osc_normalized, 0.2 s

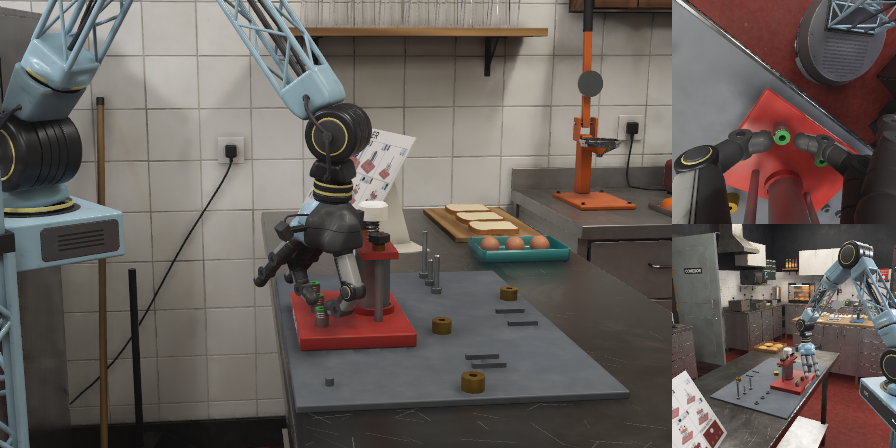R 318 -488 67, -2 13 -99, -1 99 13, 24, tips 0 -26 158, 30 120 161, 0 22 161, -30 117 163. Base. Camera -505 -1506 465, 63 75 -20, 77 -64 0

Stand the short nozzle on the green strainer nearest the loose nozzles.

[0.000, -0.001, 0.018, 0.000, 0.000, 0.000, 0.70, 0.000, 0.008, 0.002, 0.000, 0.007, -0.007, 0.000, 0.000, 0.000, 0.000, 0.010, -0.009, 0.000, 0.000, 0.000]
